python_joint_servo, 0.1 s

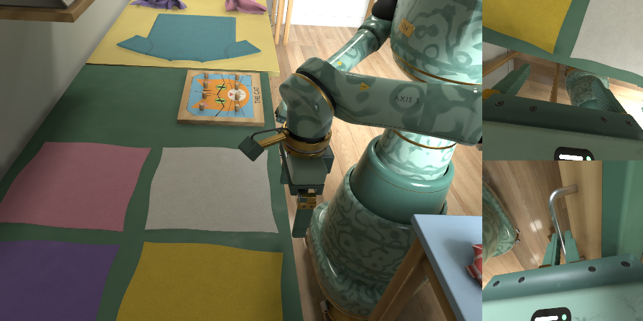R joints 9 -4 -37 63 146 65 120, 372 -48 681, 34 -2 -94, 94 -5 34, 10. L joints 32 46 -42 87 84 -102 57, 438 351 863, -1 0 -100, 0 -100 0, 110. Torso joints 430. Base. Camera 577 760 1307, -9 -76 -65, -100 7 5
right.servo_j([0.150, -0.077, -0.638, 1.097, 2.552, 1.126, 2.094])
right.gripper.move(0.010)
left.servo_j([0.561, 0.799, -0.737, 1.516, 1.467, -1.783, 0.998])
left.gripper.move(0.110)
torso.move(0.430)
base.move(0.000, 0.000, 0.000)

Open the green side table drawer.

right.servo_j([0.135, -0.073, -0.640, 1.113, 2.545, 1.131, 2.096])
right.gripper.move(0.007)
left.servo_j([0.560, 0.800, -0.737, 1.518, 1.468, -1.784, 1.000])
